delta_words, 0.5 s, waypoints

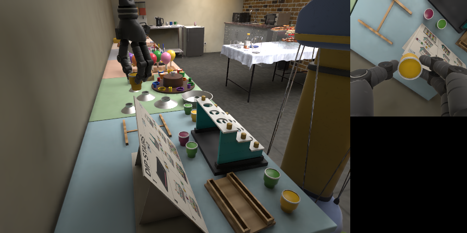R -145 197 677, -1 100 0, 76 1 -66, 38, tips 0 -30 176, 15 30 178, -15 31 178. Base. Camera 543, -1 47 88, 100 3 0

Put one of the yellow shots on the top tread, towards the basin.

R right 189 down 16 away 62 cw 4 tipright 1 close 15t500507498i500494499m500495499 B500500500
